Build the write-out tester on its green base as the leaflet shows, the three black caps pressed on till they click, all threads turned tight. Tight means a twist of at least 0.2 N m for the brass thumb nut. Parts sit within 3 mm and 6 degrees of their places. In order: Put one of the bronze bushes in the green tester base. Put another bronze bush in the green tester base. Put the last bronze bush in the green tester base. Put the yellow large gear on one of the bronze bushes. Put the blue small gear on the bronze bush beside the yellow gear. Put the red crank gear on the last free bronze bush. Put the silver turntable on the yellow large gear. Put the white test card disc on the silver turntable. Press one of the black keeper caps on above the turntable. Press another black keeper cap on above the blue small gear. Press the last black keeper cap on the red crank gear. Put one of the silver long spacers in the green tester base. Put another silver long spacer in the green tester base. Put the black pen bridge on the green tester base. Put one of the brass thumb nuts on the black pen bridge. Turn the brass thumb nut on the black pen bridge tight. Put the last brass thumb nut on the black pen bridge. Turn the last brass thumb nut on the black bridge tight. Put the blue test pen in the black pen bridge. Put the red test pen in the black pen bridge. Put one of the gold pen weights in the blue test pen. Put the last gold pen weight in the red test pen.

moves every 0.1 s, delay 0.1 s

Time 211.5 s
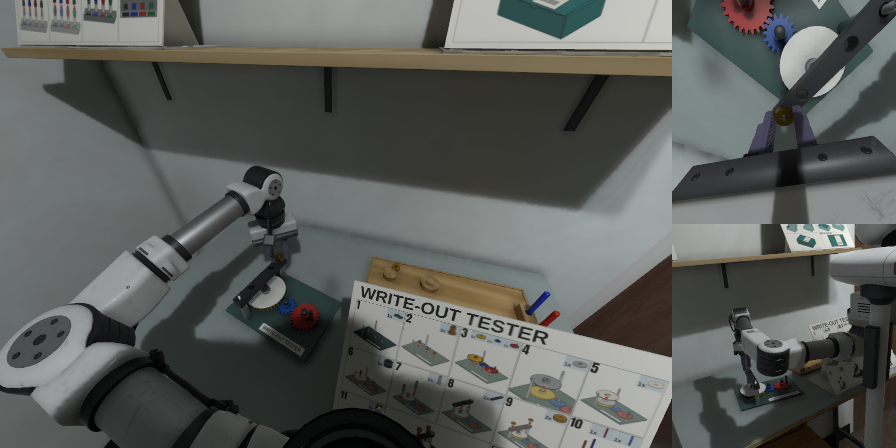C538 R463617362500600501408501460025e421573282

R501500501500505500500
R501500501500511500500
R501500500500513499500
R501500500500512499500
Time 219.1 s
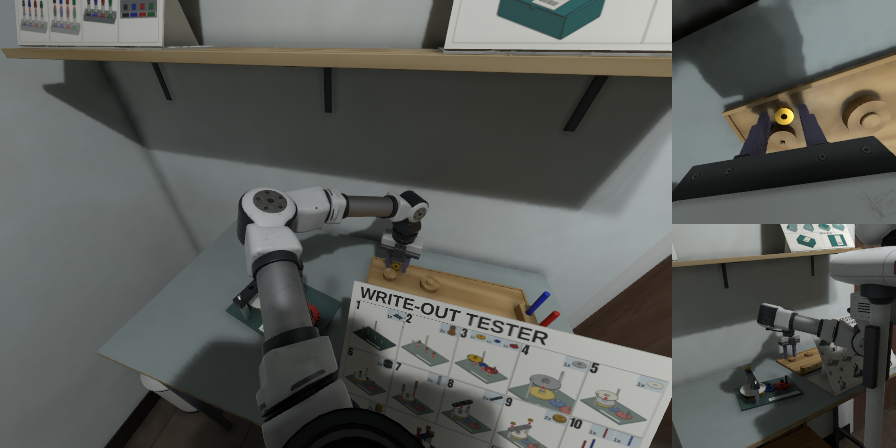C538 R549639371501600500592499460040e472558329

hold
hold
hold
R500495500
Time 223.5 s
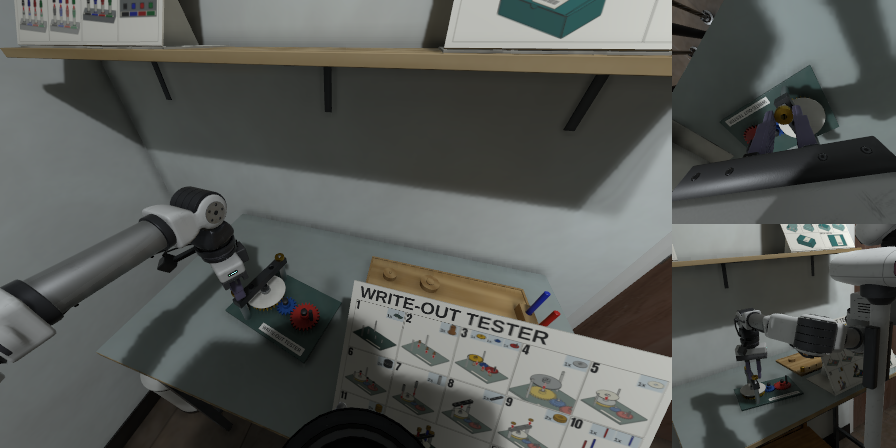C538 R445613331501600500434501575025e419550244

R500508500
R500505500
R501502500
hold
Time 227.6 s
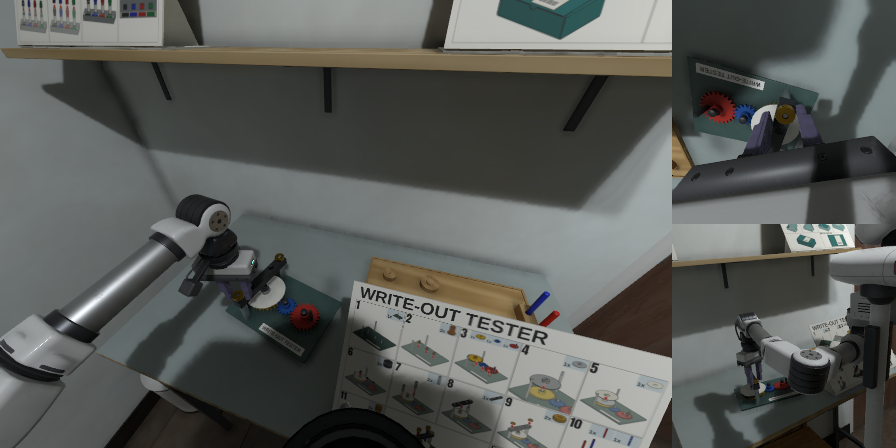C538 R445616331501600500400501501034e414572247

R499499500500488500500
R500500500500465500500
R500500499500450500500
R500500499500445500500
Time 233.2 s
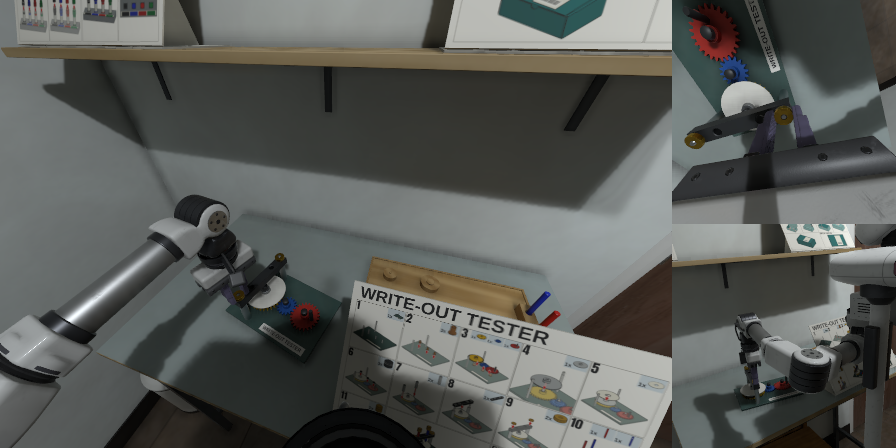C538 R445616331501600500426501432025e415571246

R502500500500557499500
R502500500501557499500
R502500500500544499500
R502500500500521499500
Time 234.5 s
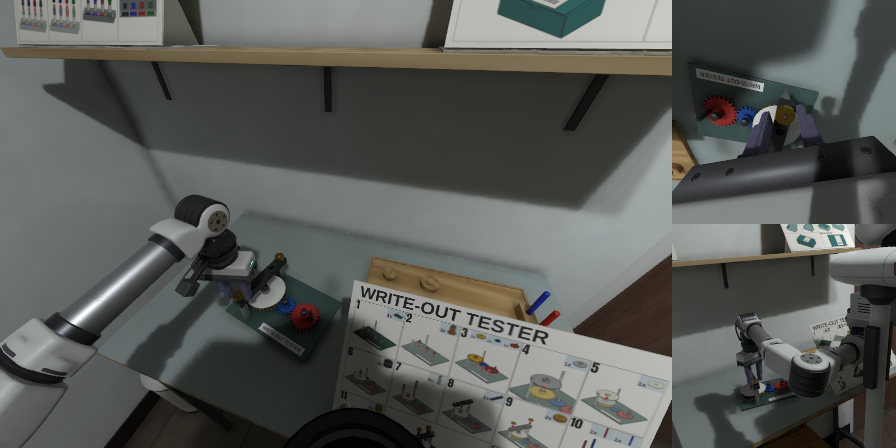C538 R445616331501600500400501494035e414573247

R500500500499445500500
R500500500499444500500
R500500500500444500500
R499500499500444500500
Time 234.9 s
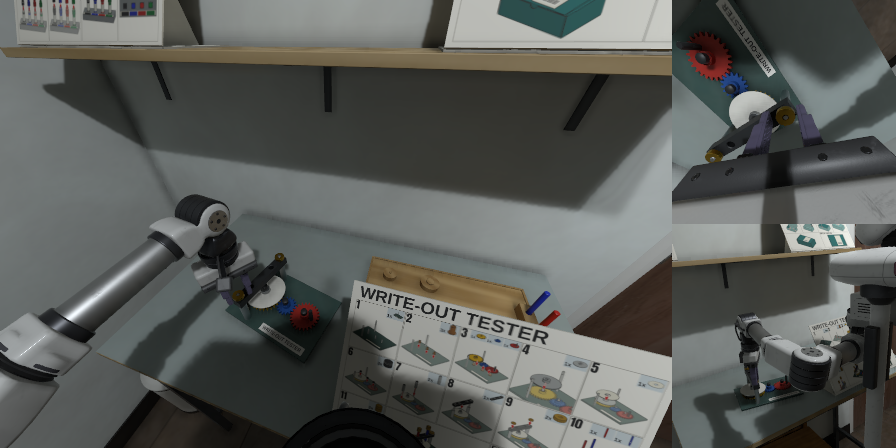C538 R445616331501600500438501422035e415569246

R500500500500444500500
R500500500499444500500
R500500500499444500500
R500500500500444500500
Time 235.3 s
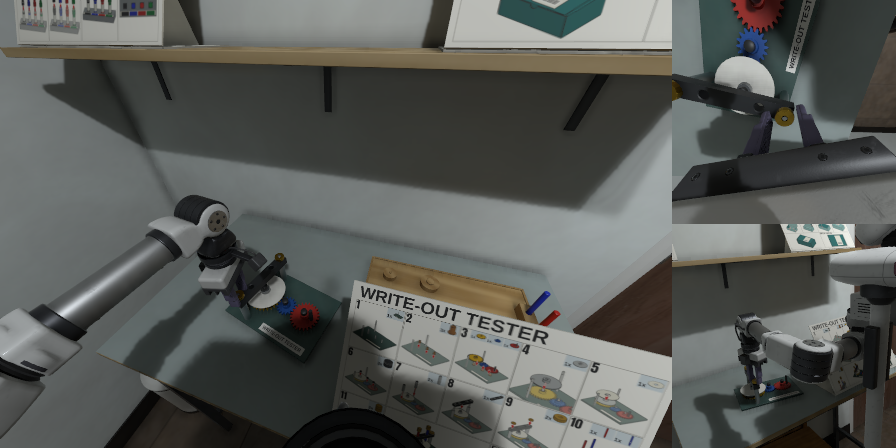C538 R445616331501600500517499401035e416563245

R500500500500444500500
R500499500500443500500
R500500500500443501500
R500500499499444500500
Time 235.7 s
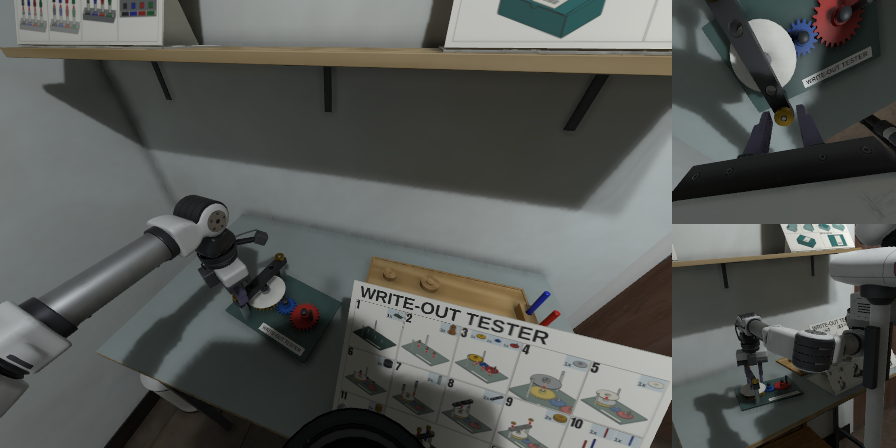C538 R445616331501600500586499448035e417557244

R500500500499444500500
R499500500500444500500
R500500500500444500500e504488499
R500499500500444500500e501498500
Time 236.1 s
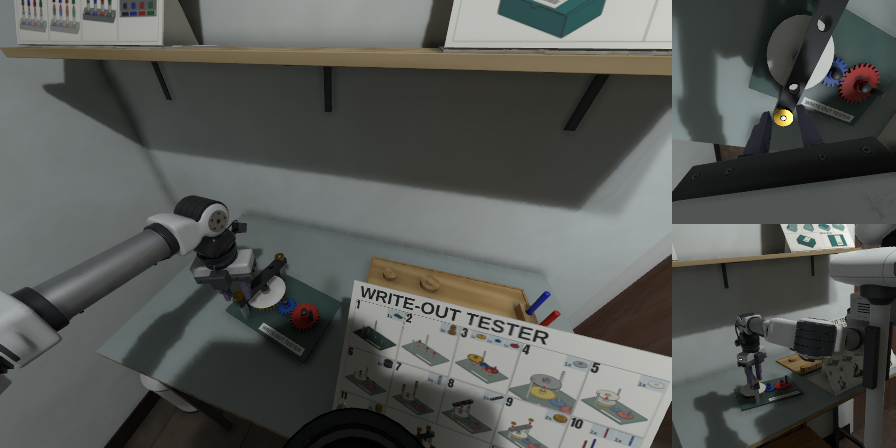C538 R445616331502600500595498530035e419550244

R500500500500444501500
R500500500499444501500e499501500
R500500500499444500500e499503501
R500500500500444500500e499504500
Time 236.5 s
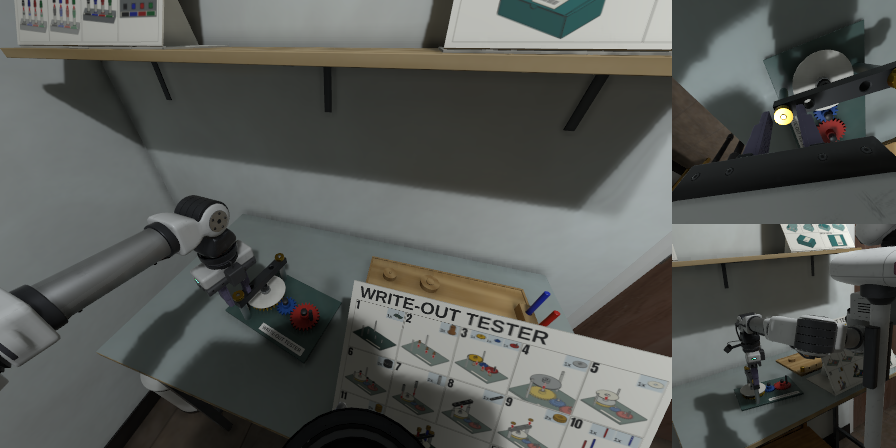C538 R445616331501600500541499591035e419550244

R499500500500444500500e499503499
R500500500500444500500
R500500500499443500500e501497501
R500500500499447500466e499502501
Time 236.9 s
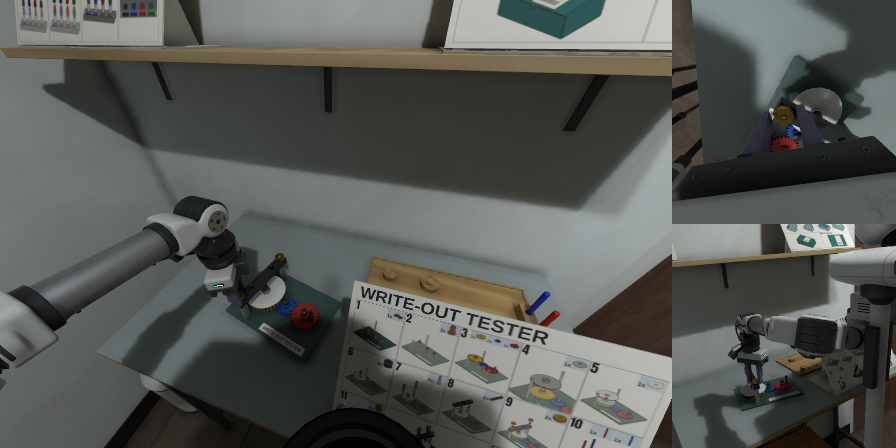C538 R445616331501600500458500591035e419550244

R500500500500468500500
R500500500500489500500
hold
hold
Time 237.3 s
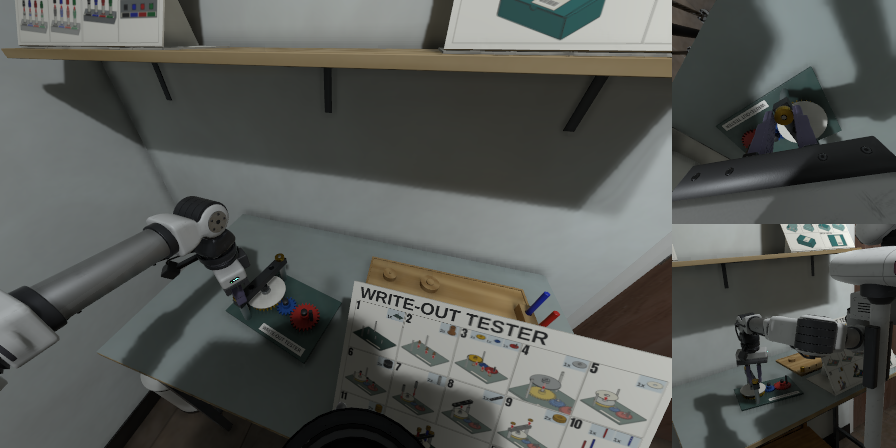C538 R445616331502600500434501575025e419550244

hold
R500500500500504500500
R500500500500523500500
R501500500500545500500
R501500500500555500500e494520501
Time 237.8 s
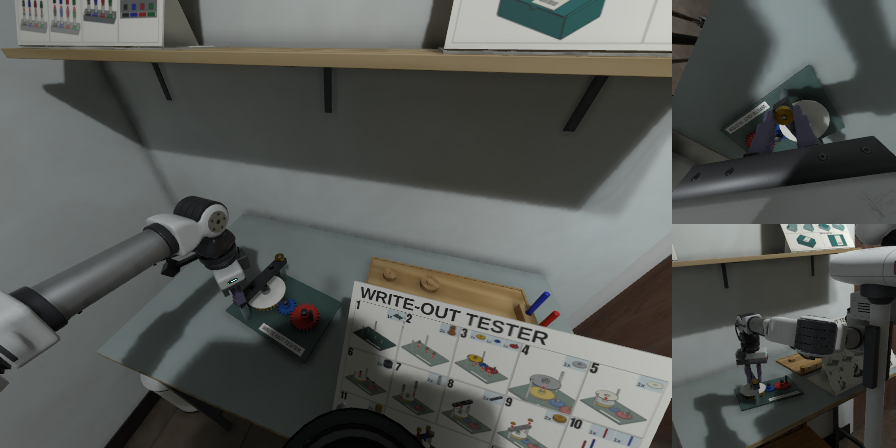C538 R445616331501600500454500589025e418553244

R501500500501556500500
R501500500501556499500
R501500500500556499500
R501500500501556499500
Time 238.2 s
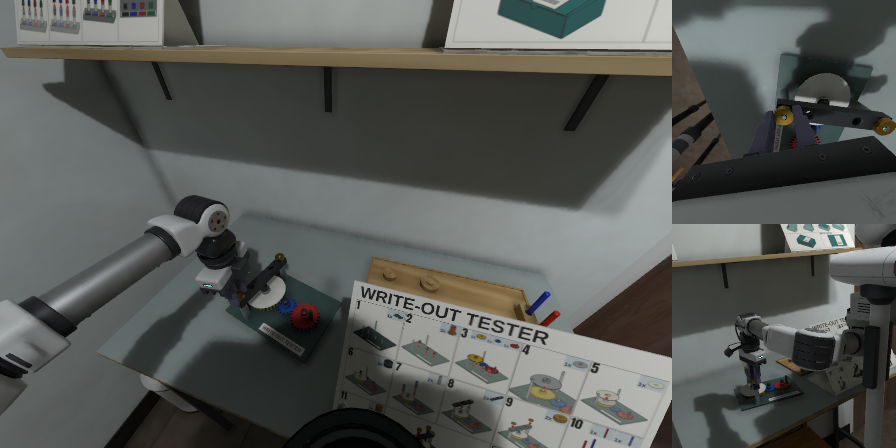C538 R445616331501600500536500593025e416560245

R501500500501556499500
R501500501501556499500
R501500501501557499500
R501501501501557499500
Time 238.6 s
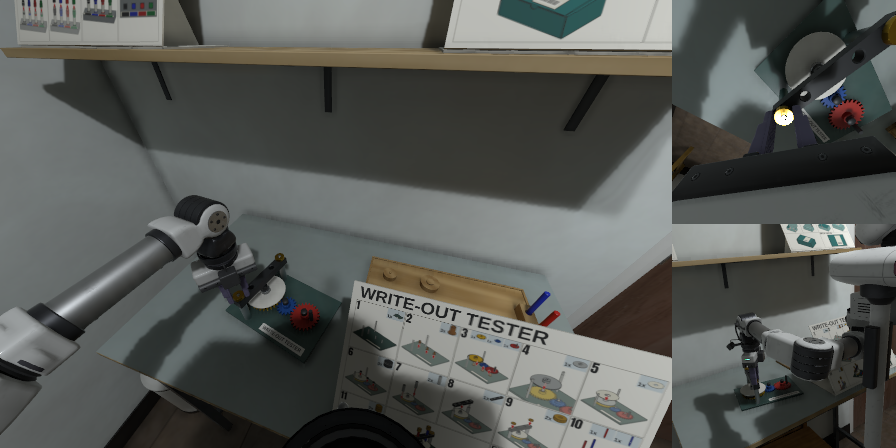C538 R445616331501600500594499535025e415565246

R501501501501556499500e498516502
R501501501501556499500
R501501501500556499500
R502501501500556499500
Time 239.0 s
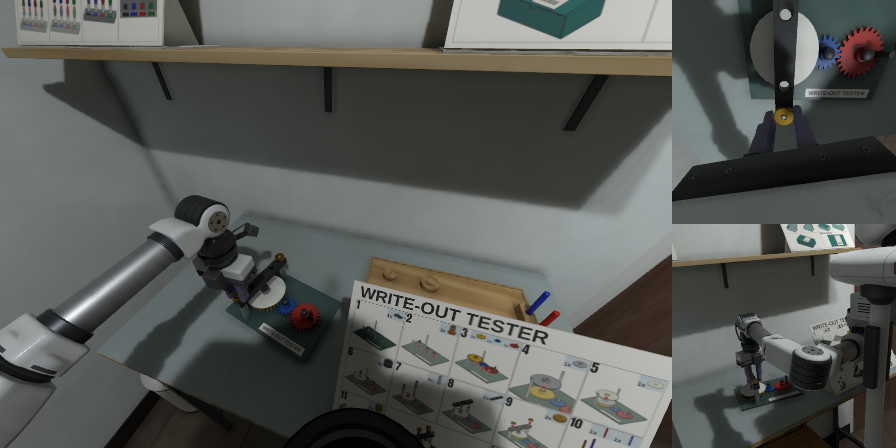C538 R445616331500600500588500453025e415571247

R502501501500557499500e500497499
R502501501500557498500
R502501501500556498500
R502501501500556499500
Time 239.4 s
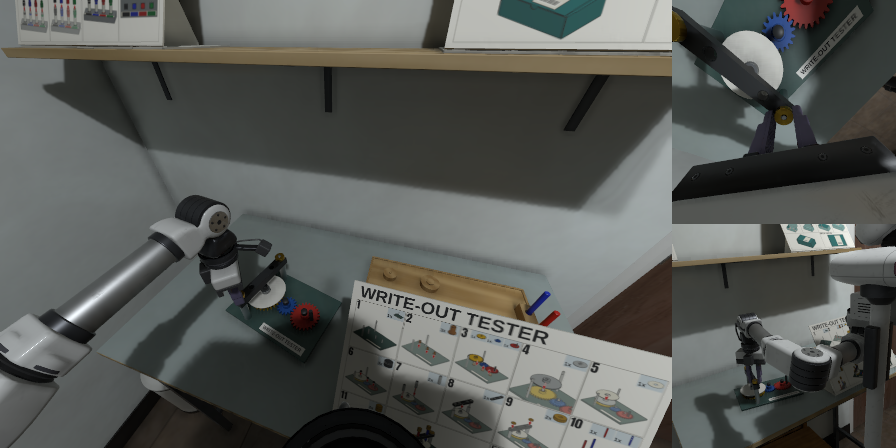C538 R445616331501600500523500403025e414572247

R502500500500557499500e500493497
R502500500500557499500e501490499
R502501500500556499500
R502500500501556499500
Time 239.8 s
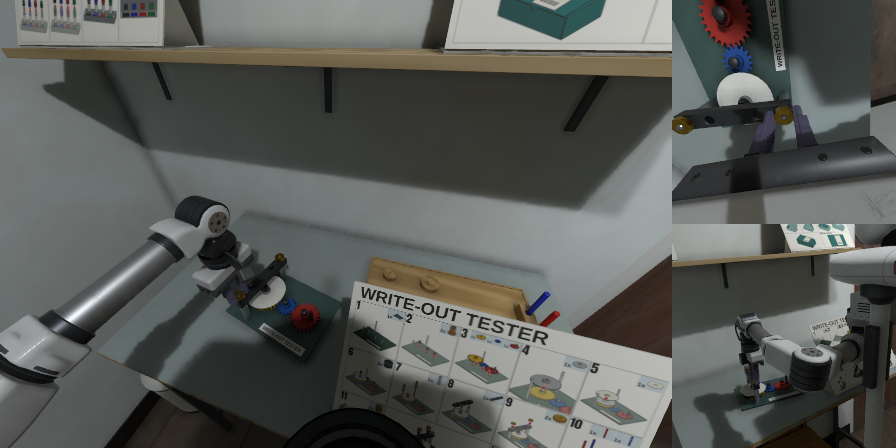C538 R445616331501600500442500419025e415571247

R502500500500556499500
R502501500500556499500
R502501500500553499500
R502500500500533499500
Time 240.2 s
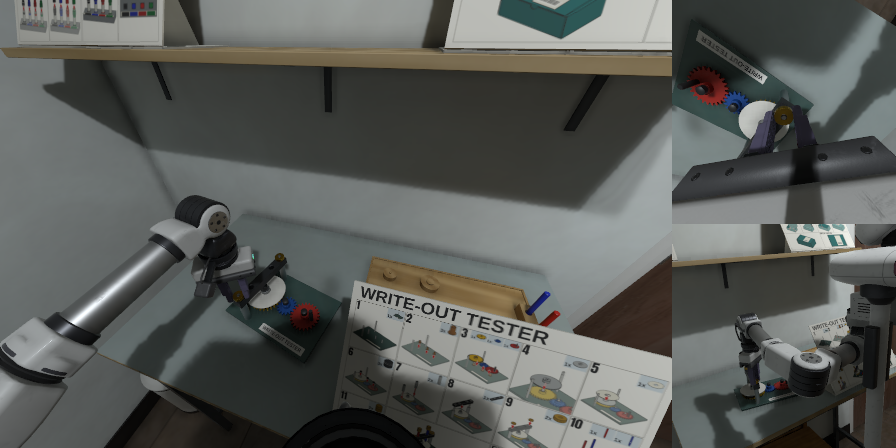C538 R445616331500600500401500489025e414575247

R502500500500512499500
hold
hold
R502500500500500499510
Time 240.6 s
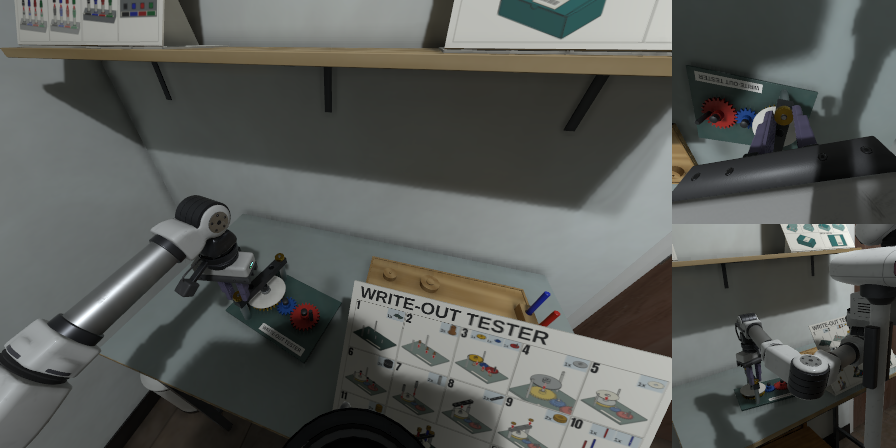C538 R445616331500600500400500509025e414575247

R502500500500500499509
hold
hold
R500500500500499499500
hold
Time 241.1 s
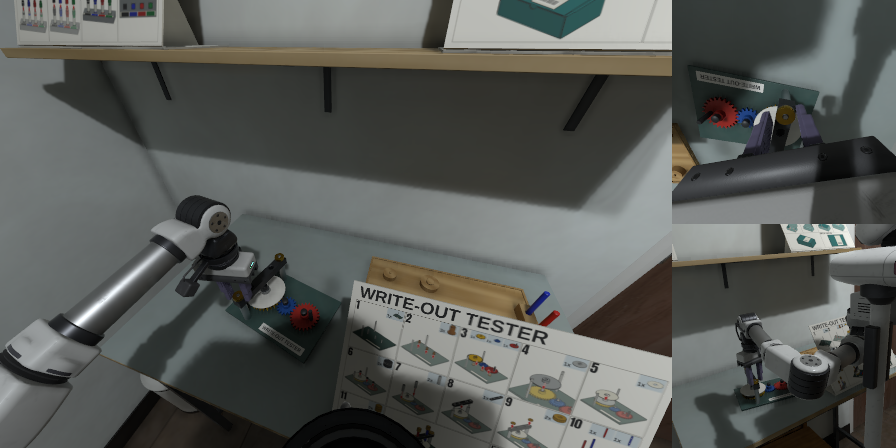C538 R445616331501600500400501509034e414575247

R500500500500496500500
R500500500500476500500
R500500500500455500500e502476495
R500500500500446500500e503469494
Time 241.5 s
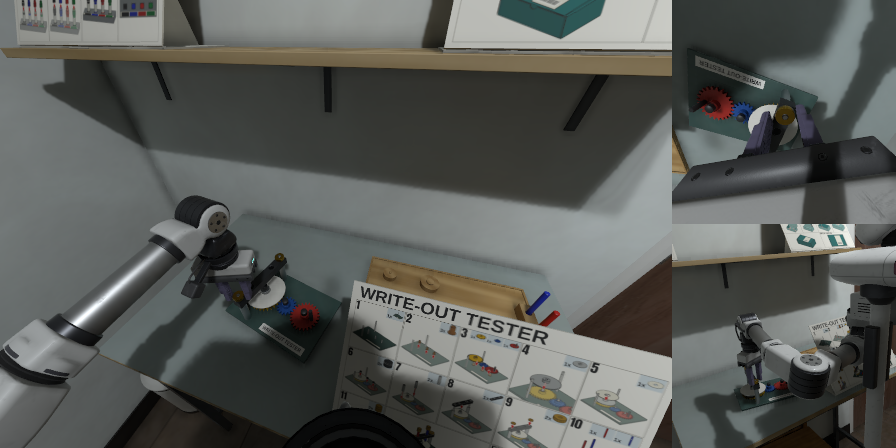C538 R445616331501600500403501474034e415571246

R499500500500444500500
R500500500500444500500
R500500500499444500500
R500500500499444500500
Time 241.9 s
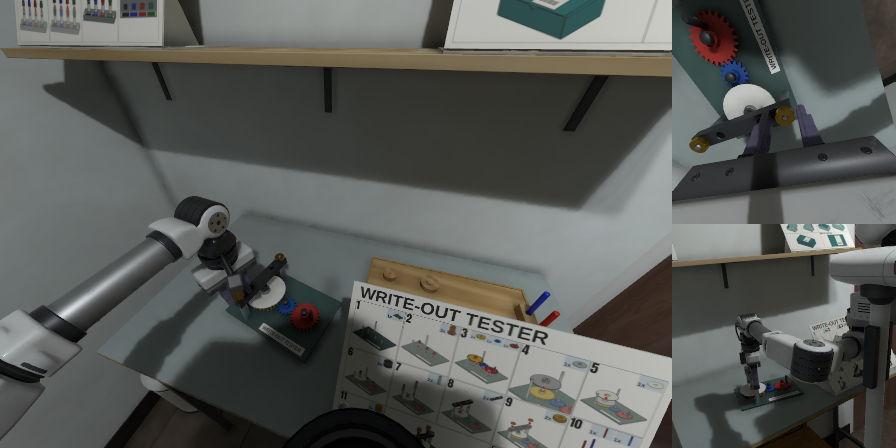C538 R445616331501600500455501411034e416563245

R500500500500444500500
R500500500500444500500
R500500500500443500500e502492499
R499500500500443500500
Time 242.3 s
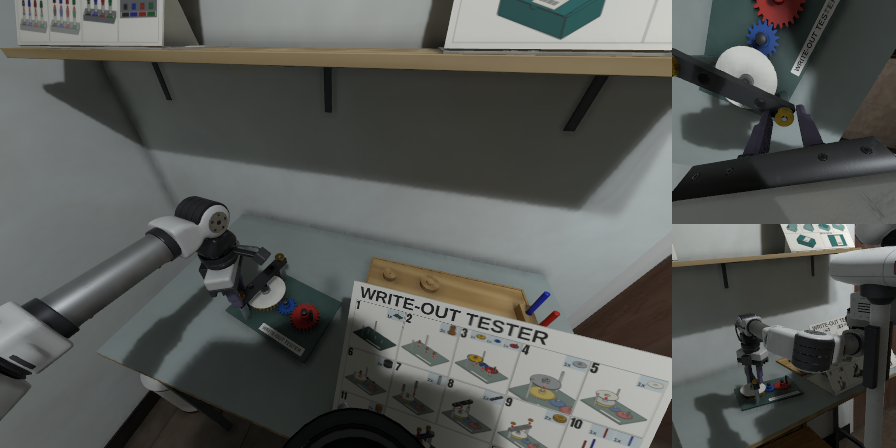C538 R445617331501600500538500407034e417558245

R500500500500444500500
R500499499499444500500
R500500500499444500500
R499500500500444500500
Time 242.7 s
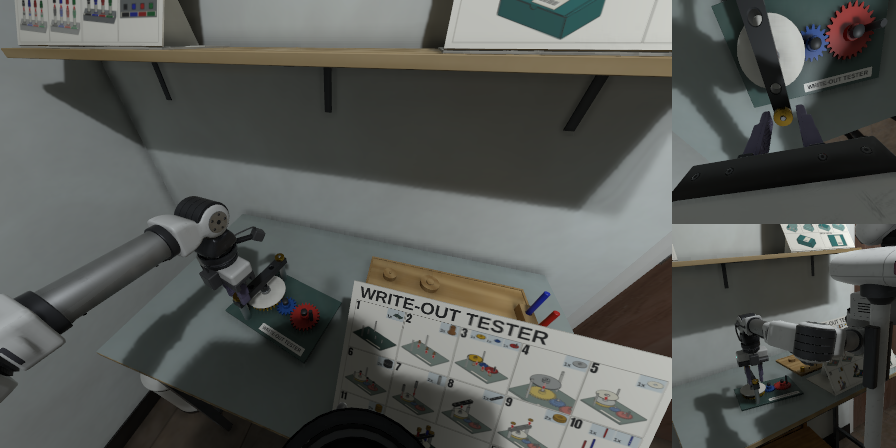C538 R445617331502600500594499467034e418552244

R500500500500444500500e503491499
R500500500499444501500e498505500
R500500500499444501500e498505501
R500500500500444500500
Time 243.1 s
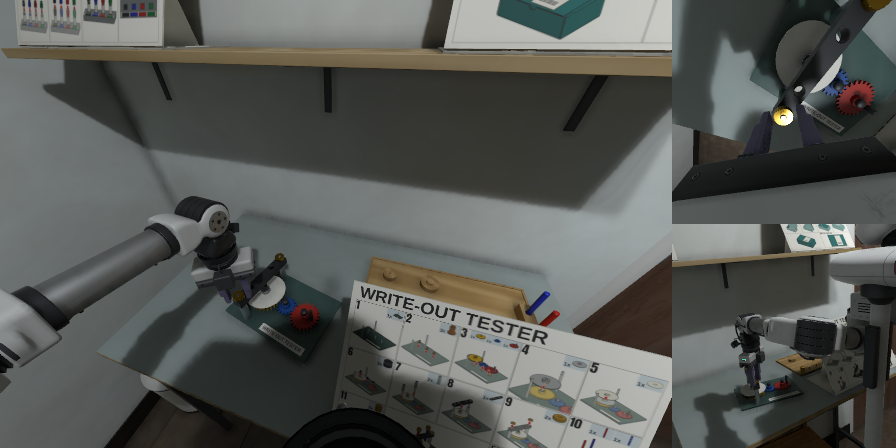C538 R445617331501600500587499549034e419551244

R500500500500444500500e500501499
R500500500500444500500
R500500501499444500500e499502500
R500500500499443500500e499503501
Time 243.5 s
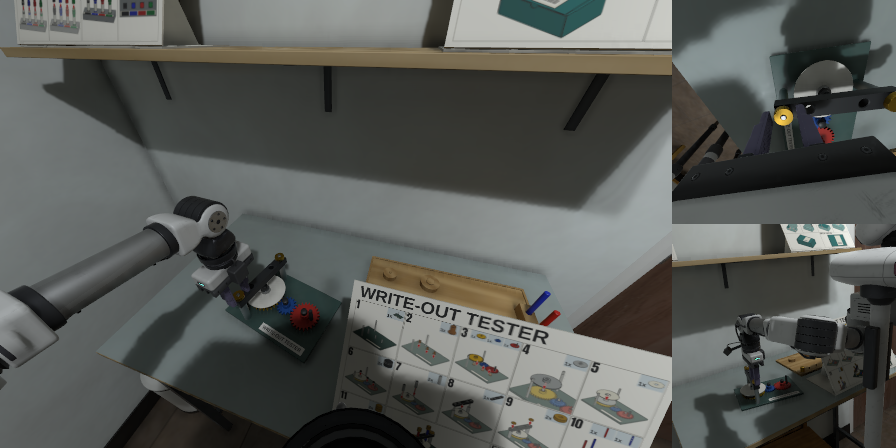C538 R445616331502600500521499598034e419550244

R500500500500444501500
R500500500499444501500e499501500
R500500500499448500466
R500500500500467500500e500500500
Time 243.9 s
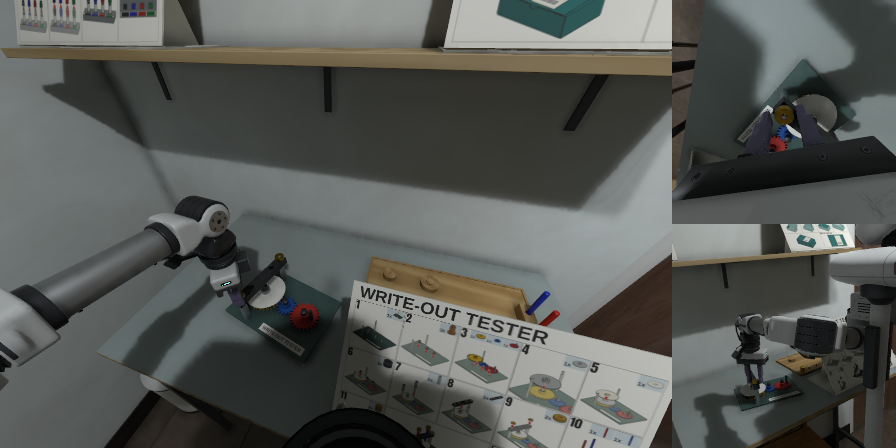C538 R445617331501600500442501582034e419550244

R500500499500488500500
R500500500
hold
hold
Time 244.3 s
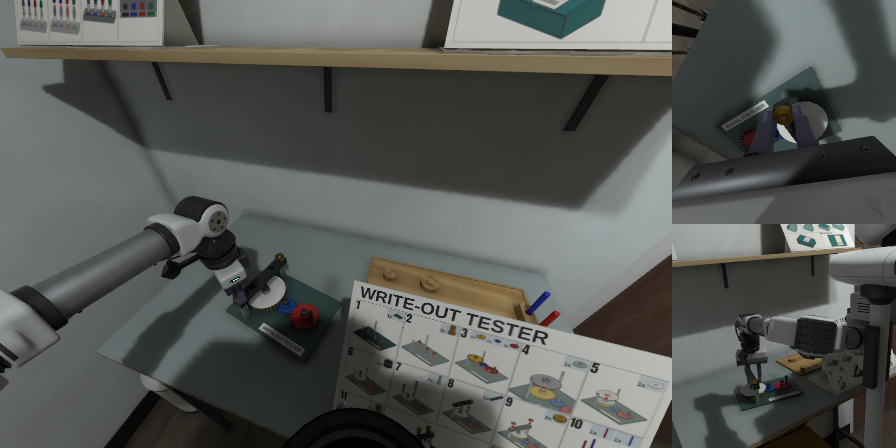C538 R445616331501600500434501575025e419550244

R500500500500504500500
R500500500500524500500
R500500500500545500500
R500500500500554500500
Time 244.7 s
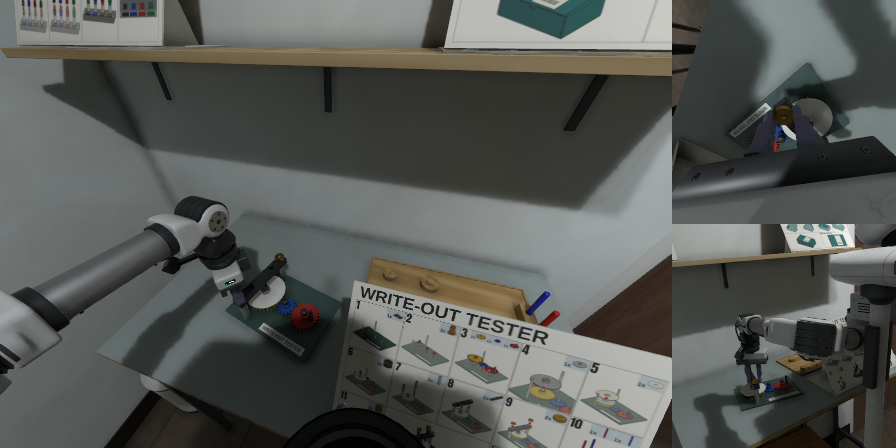C538 R445616331501600500464500593024e418553244

R500500500501556500500
R500500500501556499500
R501500500501556499500e496518501
R501500500501556500500
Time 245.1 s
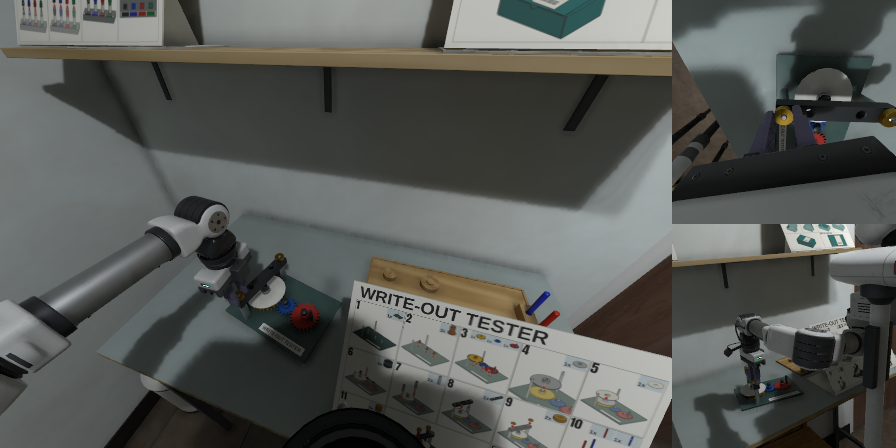C538 R445616331501600500545500589024e416560245

R501500501501556499500
R501500501501557499500
R501500501501557499500
R501500501501556499500
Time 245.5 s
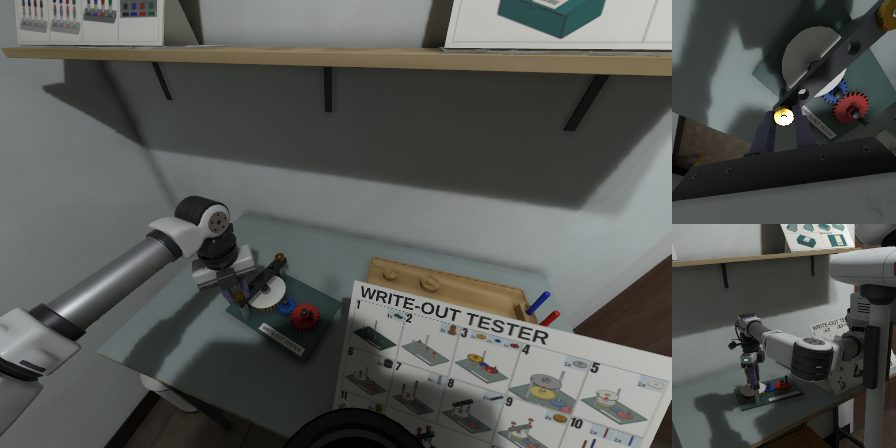C538 R445616331501600500597499525024e415565245

R501500501501556499500e498516502
R501500501501556499500
R501500501501556499500
R502500501500557499500
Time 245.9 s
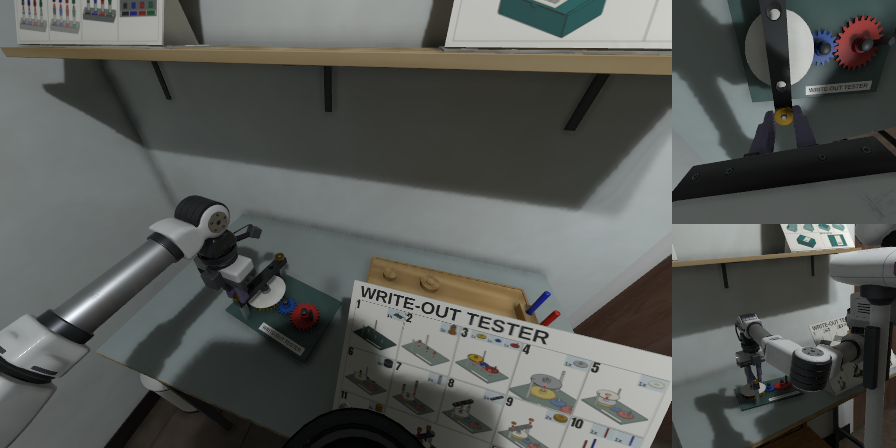C538 R445616331501600500583500444024e415571246

R502500501500557499500e500497500
R502500501500556499500e500494498
R502500501500556499500
R502500501500557499500
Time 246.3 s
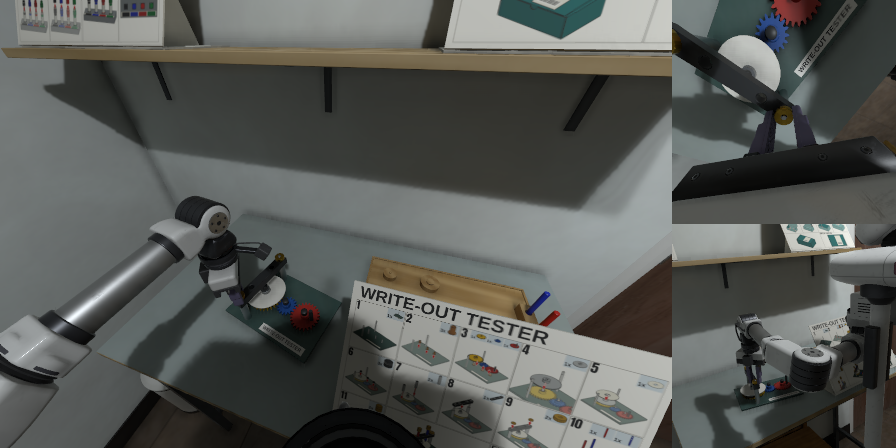C538 R445617331500600500513500401024e415571246

R502500500500557499500e500504502
R502500500500556499500e501493500
R502500500500556499500
R502500500500556499500
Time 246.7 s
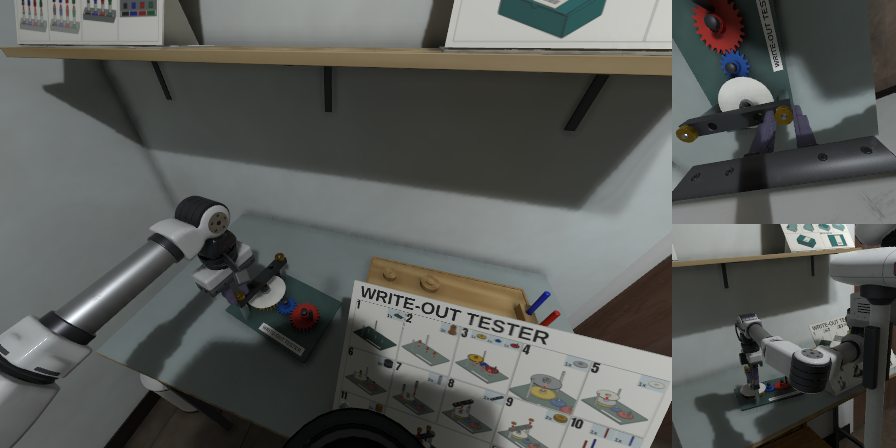C538 R445616331500600500434501425024e415571246

R502500500500557499500
R502500500500557499500
R502500500500552499500
R502500500500533499500
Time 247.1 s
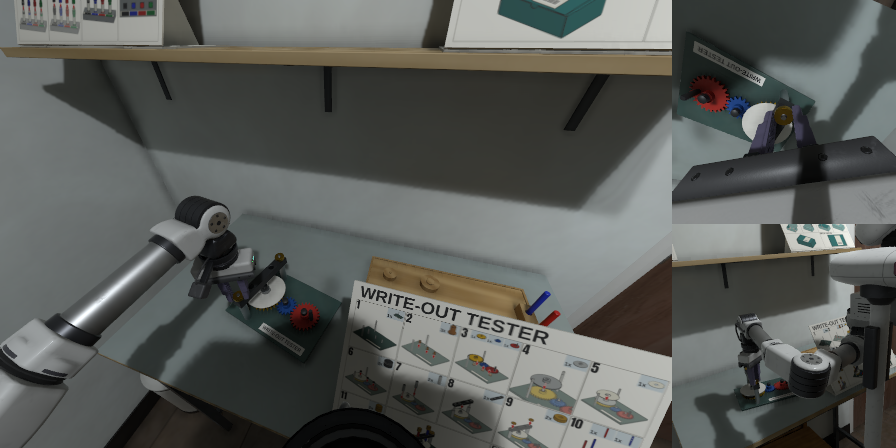C538 R445616331500600500400500498024e414575247

hold
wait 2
R501500500500500499510
hold
hold
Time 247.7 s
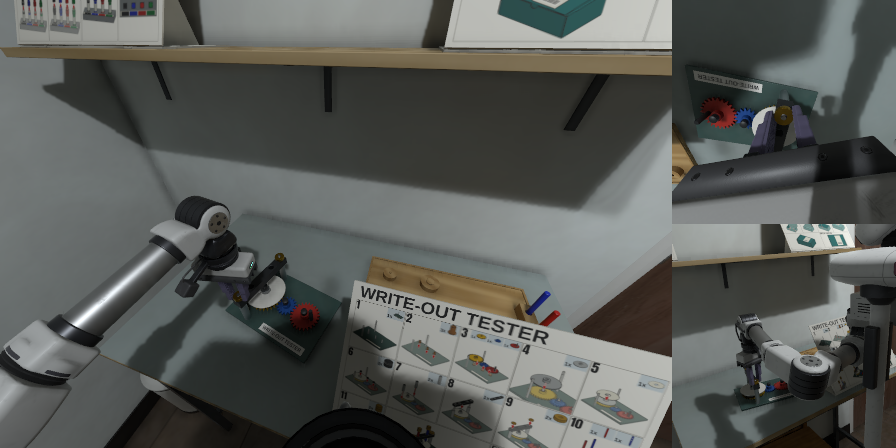C538 R445616331500600501400500509024e414575247

R501500500
R501500500500487499500
R500500500499465500500
R500500500499449500500
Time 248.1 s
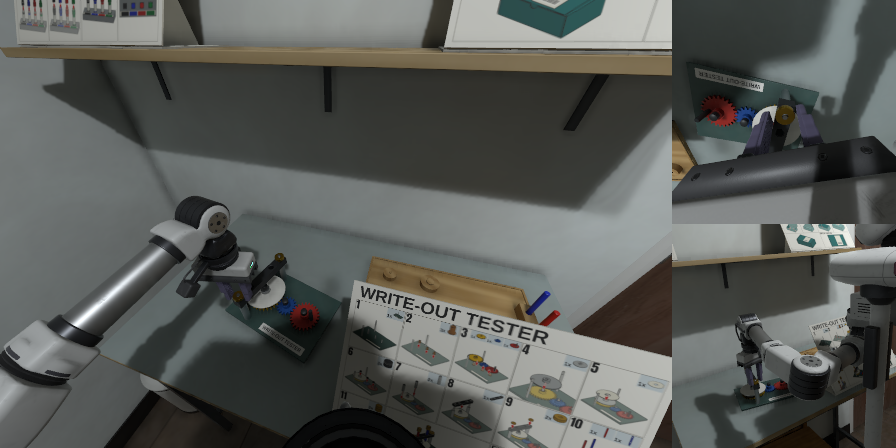C538 R445616331501600500400501494034e414574247

R500500500500445500500
R499500499500444500500
R500500500500444500500
R500500500499444500500
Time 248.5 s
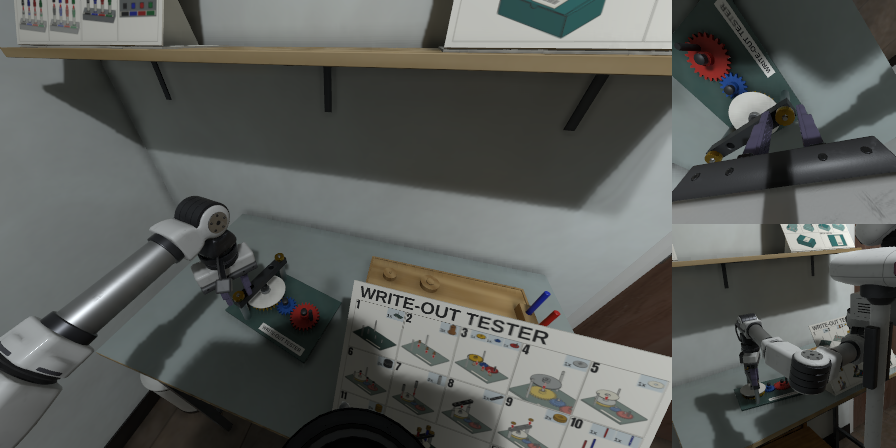C538 R445617331501600500437501422034e415570246

R500500500499444500500
R500500500500444500500
R500500500500444500500
R500500500500445500500
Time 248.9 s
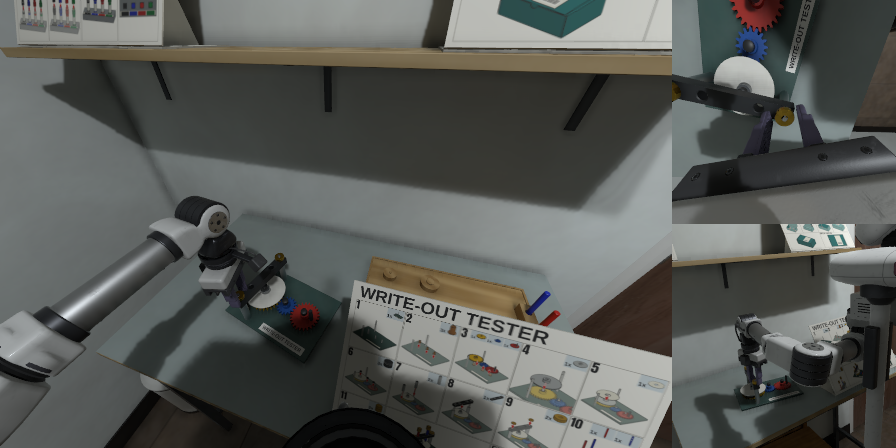C538 R445617331501600500517500401034e415565245

R500500500499445500500
R500500500499444500500
R500499500500444501500
R500500500500444501500
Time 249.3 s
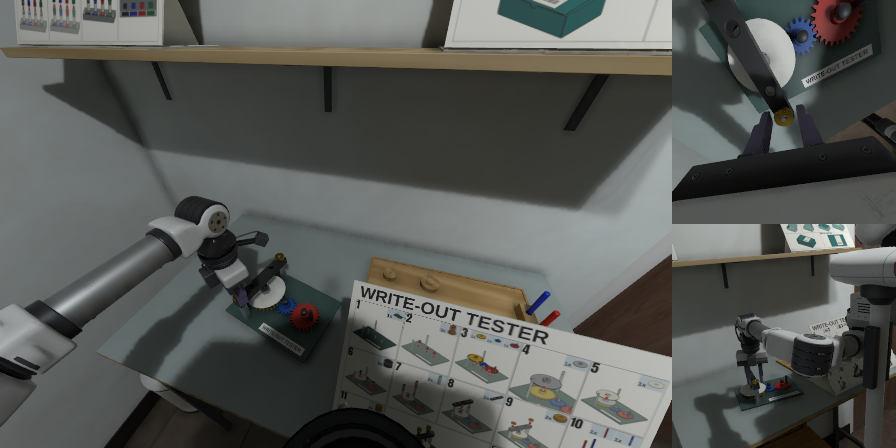C538 R445617331502600500585499447034e417558245

R500500500500444500500
R499500500500444500500
R499500500500444500500
R500500500500444500500e503490499
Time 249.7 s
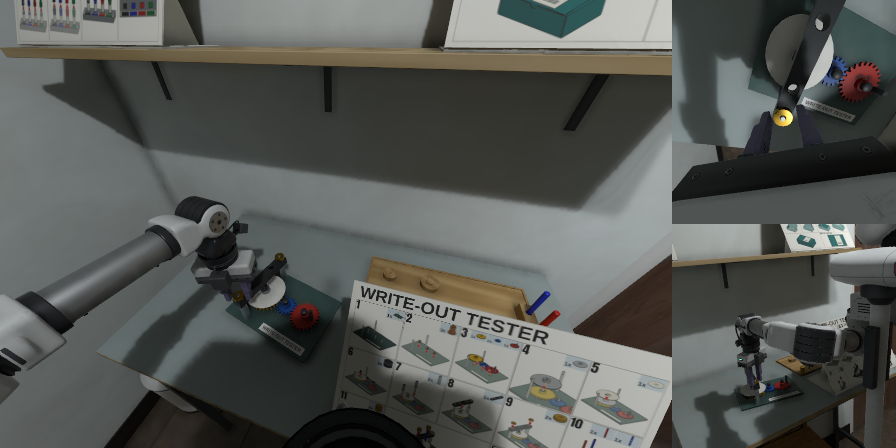C538 R445617331501600500596499528034e419551244

R500500499499444500500e501497501
R500500500499445500500
R500500500500445500500e500501500
R500499500500444501500e499503499
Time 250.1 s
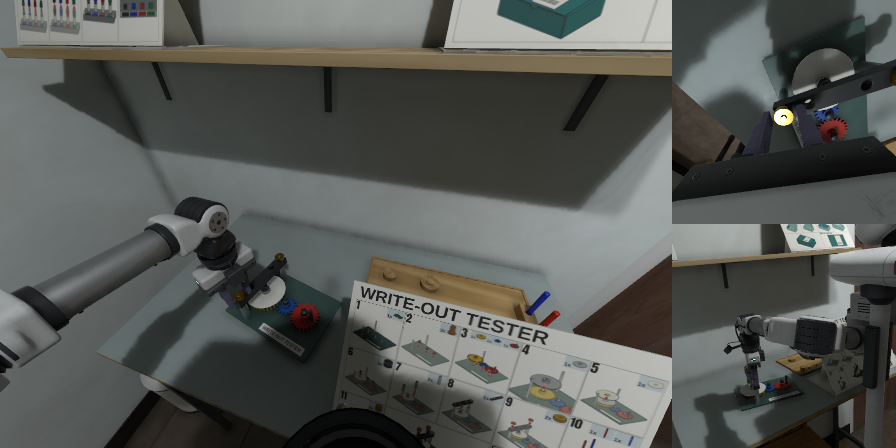C538 R445617331501600500543499590034e419550244

R500500500499444500500e500500500
R500500500499444500500e499502501
R500500500500444501500
R500500500500457501466
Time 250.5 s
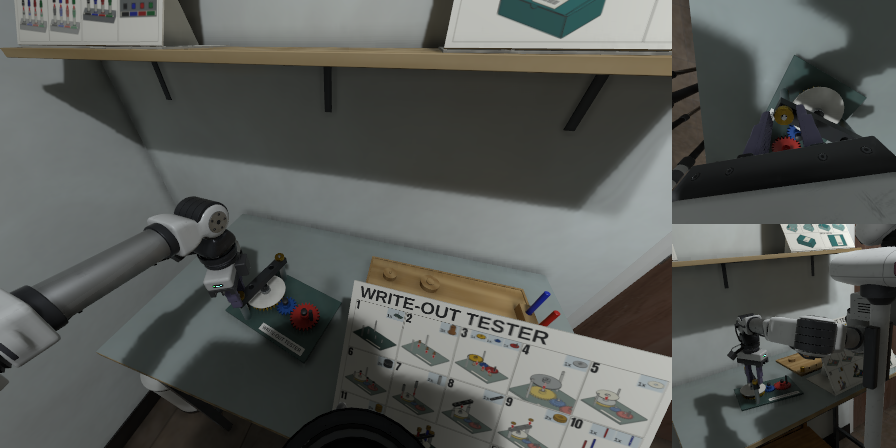C538 R445617331502600500461500592034e419550244

R500500500500479500500
hold
hold
hold
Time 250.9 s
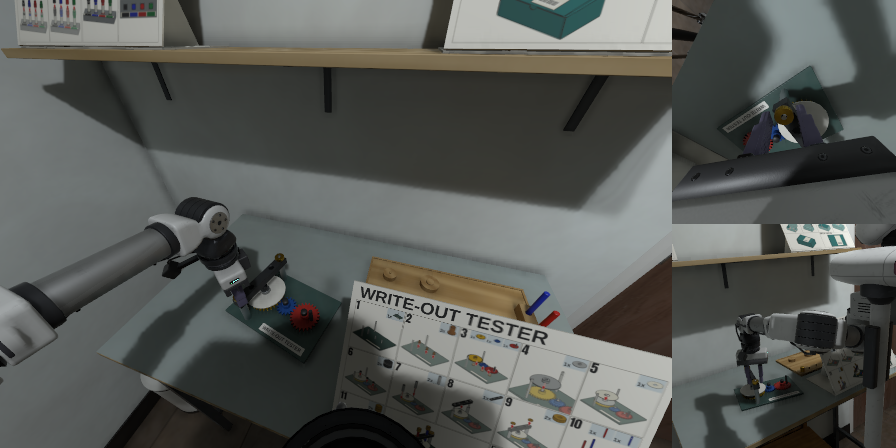C538 R445617331501600501436500577026e420548244

hold
R500500500500513500500
R500500500500536500500e495515500
R500500500500552500500
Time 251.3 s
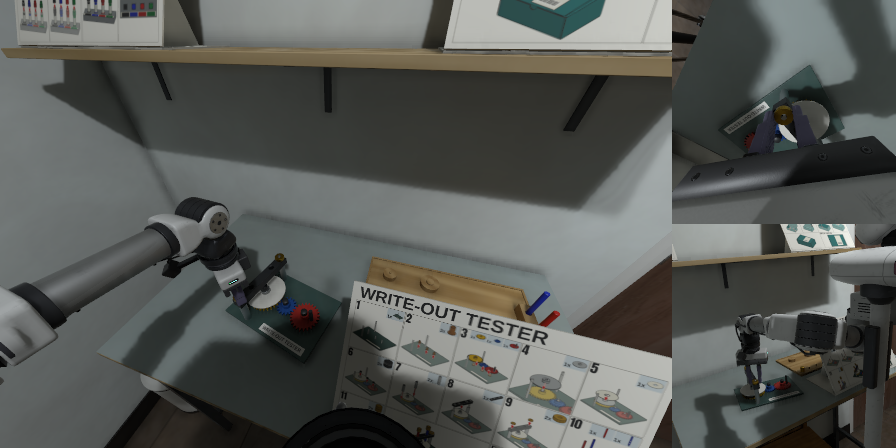C538 R445617331501600500449500586025e419551244

R500500500500557500500
R500500500500557499500
R500500500500557499500
R500500500501558500500
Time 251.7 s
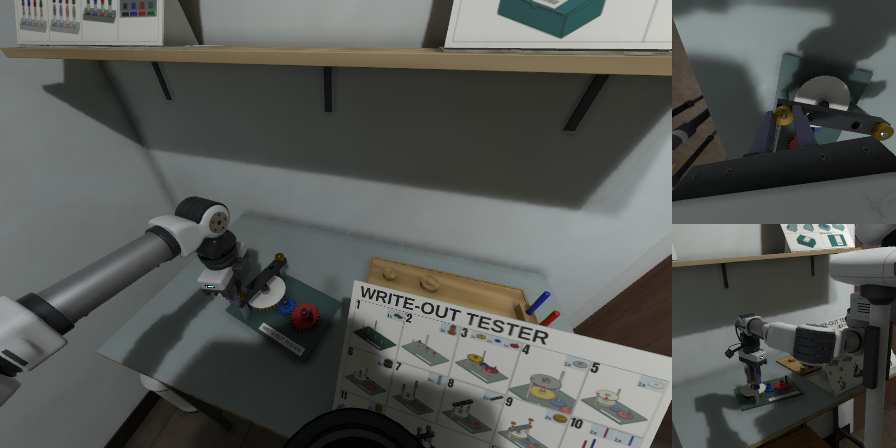C538 R445617331501600500531500595025e417557245

R500500501501558500500
R501500501501557499500e496519501
R501500501501557499500
R501500501501558499500
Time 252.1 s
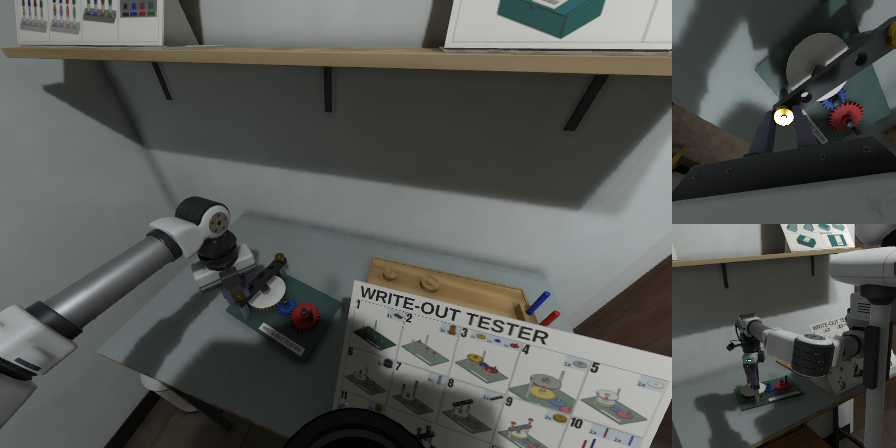C538 R445617331501600500592499538025e415564245

R501500501501558499500
R501500501501557499500
R501500501500557499500
R502500501500558499500
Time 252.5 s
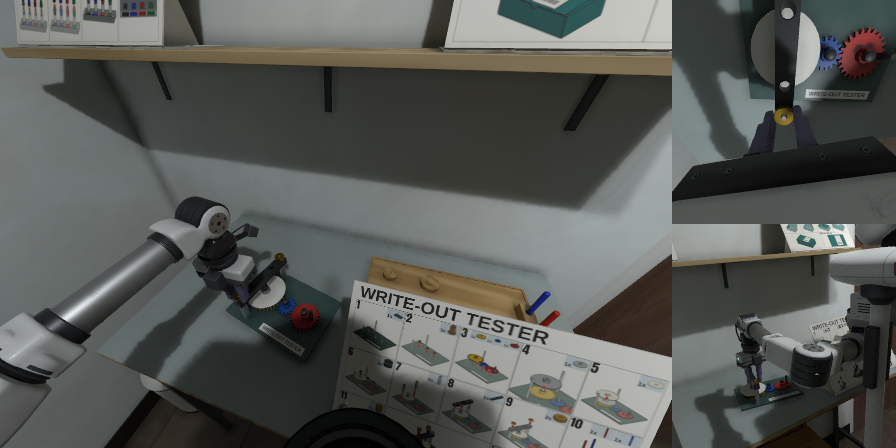C538 R445617331500600500589500455025e415569246

R502500501500558499500
R502500501500558498500e500503502
R502500500500558499500e500496498
R500500500501557499500
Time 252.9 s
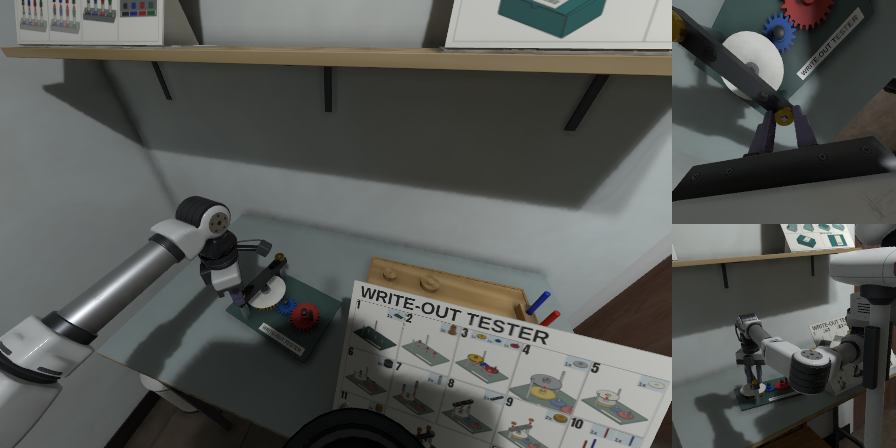C538 R445616331501600500523500403025e415570246

R500500500500558499500
R500500501500550500500
R500500501501534500500
R500500501501523500500e500498498
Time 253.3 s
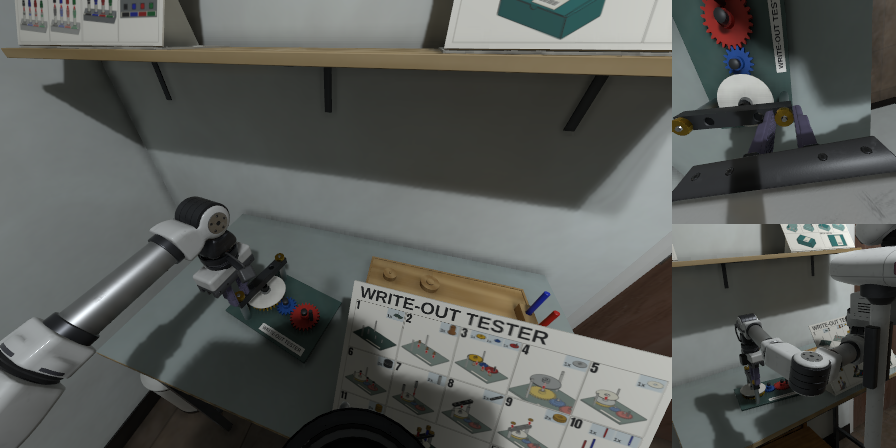C538 R445617331502600500450500413025e414573247

R500500501501520500500e501488497
R500500501500519500500e501487498
R501500501500519500500
R501500501500519500500
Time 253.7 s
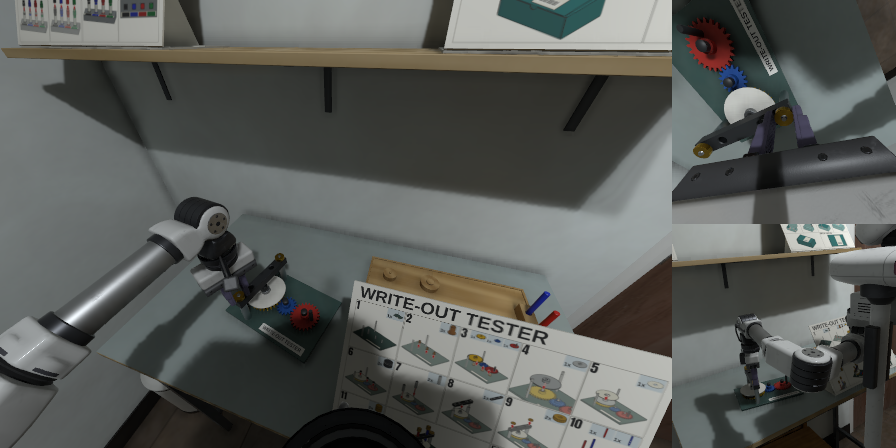C538 R445617331501600500427501432025e415570246

R501500501501519500500
R501500501501515500500
hold
hold
